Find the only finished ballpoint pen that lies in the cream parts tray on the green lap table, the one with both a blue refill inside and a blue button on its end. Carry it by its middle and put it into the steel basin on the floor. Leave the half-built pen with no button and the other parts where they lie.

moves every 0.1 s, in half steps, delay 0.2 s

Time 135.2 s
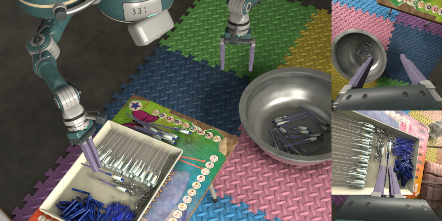C549 R436835479527588460460472412009e397782553 L545828572500599484401502516080e571781629

hold
hold
hold
hold
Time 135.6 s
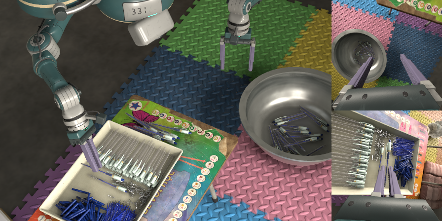C549 R436835479527588460460472412009e397781553 L545828572500599484401502516080e571781629

hold
hold
hold
hold
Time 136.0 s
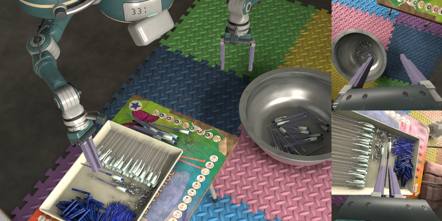C549 R436835479527588460460472412009e397781553 L545828572500599484401502516080e571781629

hold
hold
hold
hold
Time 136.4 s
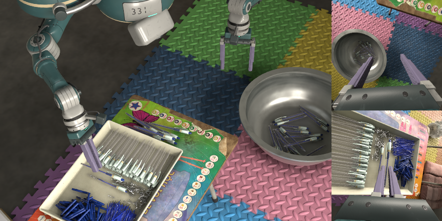C549 R436835479527588460460472412009e397781553 L545828572500599484401502516080e571781629

hold
R516496511505502496500 L495500493497496503460
R533490525509506491500 L489500485497490508460
R556488543516510486500 L485498476495484513460
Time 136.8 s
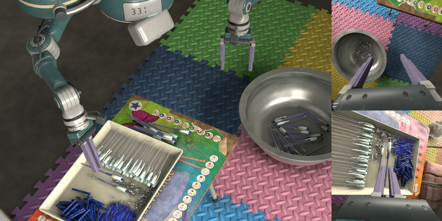C549 R436835479527588460460473412009e397781553 L545828572500599483401502516080e571781629

R572488554520514485500 L480498469493480518500
R585490563524516481500 L477498462490476522460
R589494568526516480500 L476498460490476522460
R592498571525516478500 L476496460488474523465
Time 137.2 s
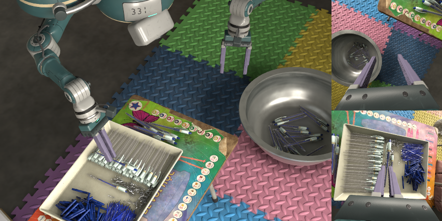C549 R448833488532589468451487414009e397781553 L541828566491597479400492504059e571783628

R592500571525516478500 L473496459488474523500
R592502569525516478500 L473496459490474522500
R592502569525518478500 L475498459490474522500
R591502567525518478500 L475496459488474523500
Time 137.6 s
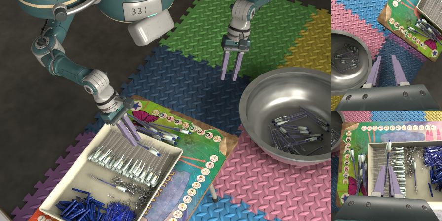C549 R467832503542588480441510420009e400783553 L536828558481593469404476487023e570785626

R591502567525516478500 L476496460488476523500
R592504569525516478500 L476496460490476522500
R592502569525516478500 L477496458490474522500
R592502569525516478500 L475496459490474522500
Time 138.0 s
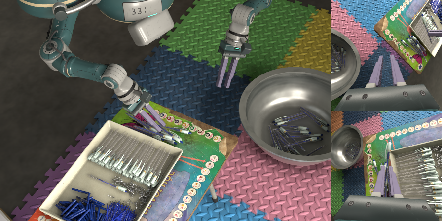C549 R485833517553584489435532431009e405787552 L532827550473587459412460473020e569788624

R591502567525516478500 L476496460490474522500
R585502563523516479500 L479496463489476520500
R575502556522514481500 L483496466490480517500
R558502542518512486500 L487496475493484514500
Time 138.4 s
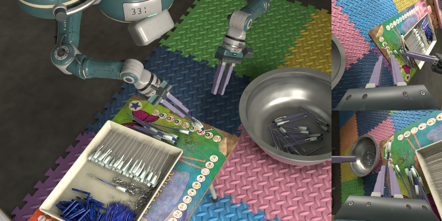C549 R504833531565576496435553446009e413792553 L527826541469579448426445461020e567792622

R538500527510508489500 L490498483496488511500
R519500513
L497500497
hold
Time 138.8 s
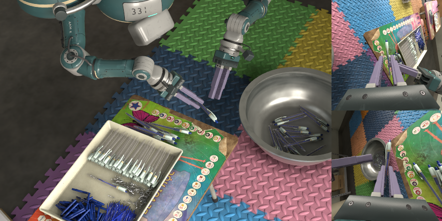C549 R515833539571570499437564457009e419797555 L524826537468574441435437457020e566795621

L500500500
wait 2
L491514495
L482528488
L476536485498498501500
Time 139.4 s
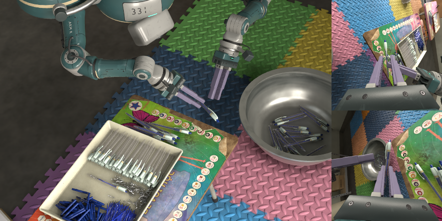C549 R515833539572570499437564457009e419797555 L524826537468574441435437457020e566795621

L476534485498498501500
L480530489
L488520492
L495510498
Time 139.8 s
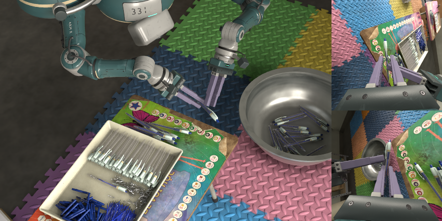C549 R515834539571570499437564457009e419797555 L520832534468573440436437457020e563799619

hold
L500500500
L500500500500500500488
hold
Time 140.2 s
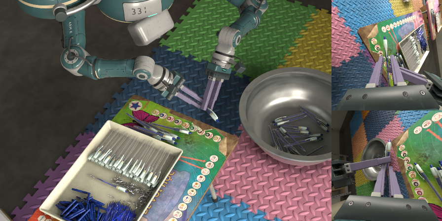C549 R515833539571570499437564457009e419797555 L518835533468573440436437457020e562801618

hold
hold
hold
hold
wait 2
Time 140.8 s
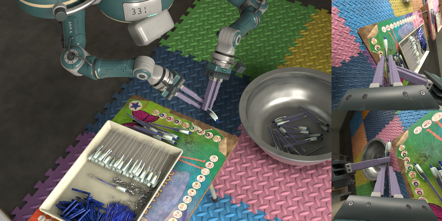C549 R515834539571570499437564457009e419797555 L518835533468573440436437457010e562801618

R500500500500500500508 L500500500500500500497
hold
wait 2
R494492496
R484478489
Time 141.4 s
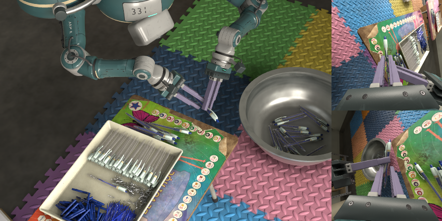C549 R515833539571570499437564457017e419797555 L518835533468573440436437457009e562801618

R471462480 L508506503502500499500
R462446473 L520518511504502494500
R462446473500500500540 L538534522506504489500
R469456479500500500540 L555552535508504483500
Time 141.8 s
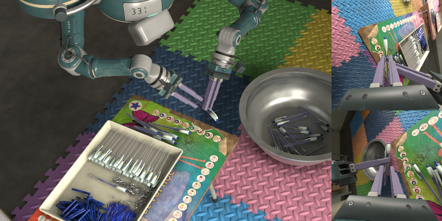C549 R512829537572570499437564457017e417795554 L519835533468574441436437457009e562801618

R483476490502500499540 L568566544510506478500
R494488496502500499540 L573574551511506475500
R499498498501500502540 L575574552511506475500
R500500500500500500540 L575574550512506477500
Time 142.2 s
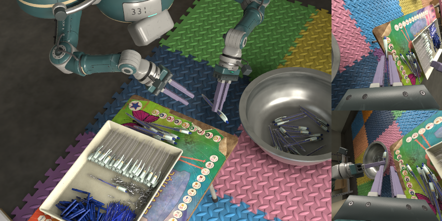C549 R506821532572570499437564457021e412791553 L529845539475580445428447456009e564799624

R500500500500500500540 L576574548512506477500
R500500500500500500532 L577572547511506475500e508488518
Re498492496 L579570546511506475500
L580568543511508475500
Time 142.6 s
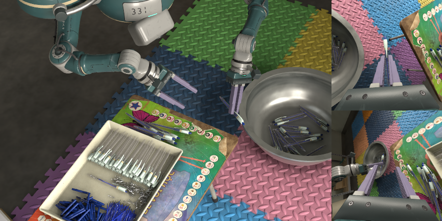C549 R505820532572570499437565457057e412791553 L544860550486587453419463456009e566796631

L581568545511508475500
L582568547511506475500
L580566548511506475500
L575568552511506475500
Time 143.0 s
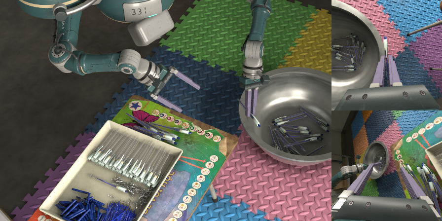C549 R506820532571570499437564457080e412790552 L560874559499592460411481458009e567796633

L573568555511506475500
L570570559511506475500
L565572559509506476500
L559574559509506476500
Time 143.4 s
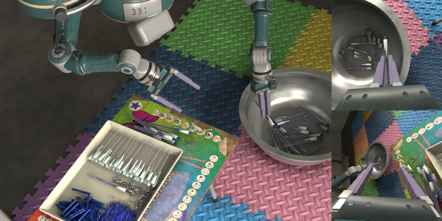C549 R505820532571570499437564457080e412790552 L576888570513594467408499461009e565799634

L551576556509506476500
L542578549510504478500
L528570538508504483500
L514554522
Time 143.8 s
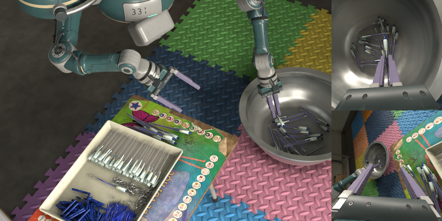C549 R506820532571570499437564457080e412790552 L588903582527592473407517466009e561807634

L507540510
L504530505
L504518500
hold
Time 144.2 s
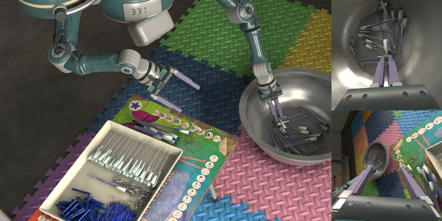C549 R505820532571570499437564457080e412790552 L592915588533591475408525469009e553815628

hold
hold
L501500502500500500511
hold
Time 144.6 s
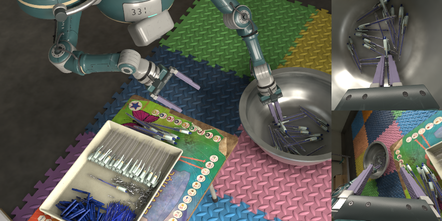C549 R505820532571570499437564457080e412790552 L592918588533591475408525469009e550817624

hold
hold
hold
hold
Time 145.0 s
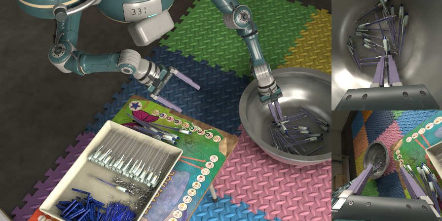C549 R505820532571570499437564457080e412790552 L592918588533591475408525469009e550817624

L500498500
L500486500
L500468500500498500540
L503440501500500500540e554450553
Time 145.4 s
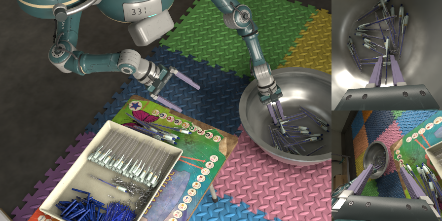C549 R505820532571570499437564457080e412790552 L592917588533591475408525469020e550817624

L503418501500500500540e561434554
L500406500500500500540e556424547
L499402498500500500533
L497408499
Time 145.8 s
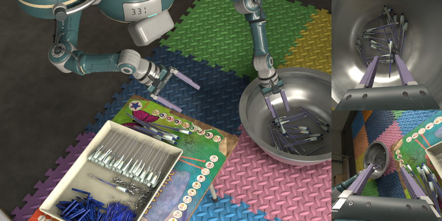C549 R506820532572570499437564457080e412789552 L593904588534591476409525468052e560808634

L496420500
L497442499
L498462501
L498482501
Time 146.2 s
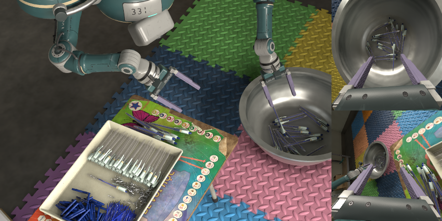C549 R505820532572570499437564457080e412789552 L593886588534591475409526468080e568793640

L498494501
hold
hold
hold
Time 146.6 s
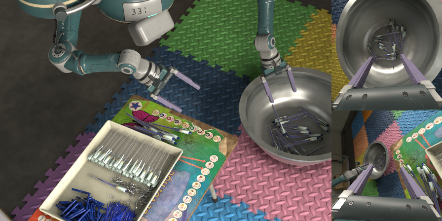C549 R505820532571570499437564457080e412789552 L592883588534591476409525468080e569788641

hold
hold
hold
hold
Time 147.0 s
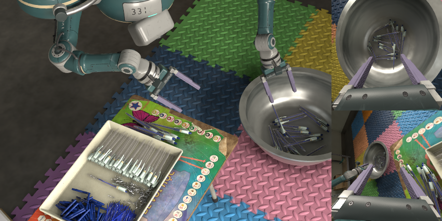C549 R506820532571570499437564457080e412789552 L593883588533591476409525468080e569788641

hold
hold
hold
hold
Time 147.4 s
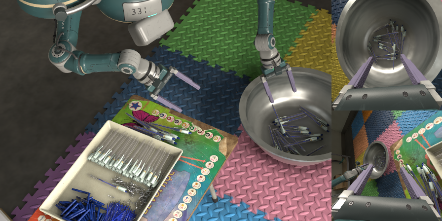C549 R505820532571570499437564457080e412789552 L593883588533591476409525468080e569788641

done
